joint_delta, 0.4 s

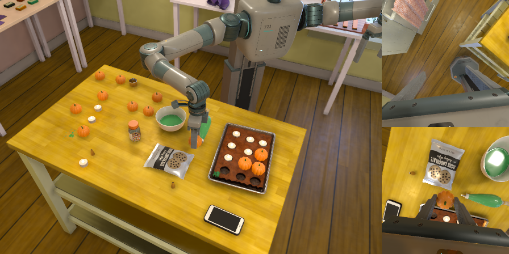R joints 78 77 -73 100 -92 95 -39, 521 -559 131, 0 0 -100, -87 49 0, 55. L joints 115 63 -84 125 116 -106 67, 429 324 323, 0 0 -100, 0 -100 0, 128. Torso joints 780. Base. Camera 1334 -868 1075, -67 24 -71, 32 95 2

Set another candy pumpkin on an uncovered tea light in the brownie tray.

R512402475567492498663498 B500500500
